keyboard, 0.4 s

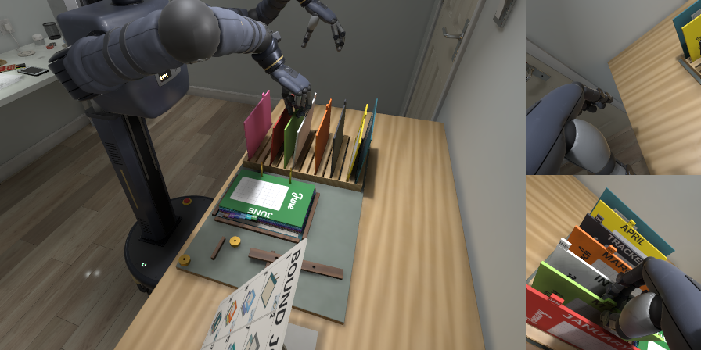R 84 420 759, 0 100 0, 94 0 -33, 7, tips 15 35 125, 24 58 126, 7 58 125, -9 41 65, -21 39 60. L 190 329 1038, 0 100 0, -96 0 29, 96, tips 15 12 123, 21 -106 124, 4 -106 125, -12 -107 122, -28 -104 102. Base. Camera 578, -1 65 76, 100 2 0

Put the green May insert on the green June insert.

R> f1 x7 thumb 1 5 1 index 1 -7 0 middle -1 -6 0
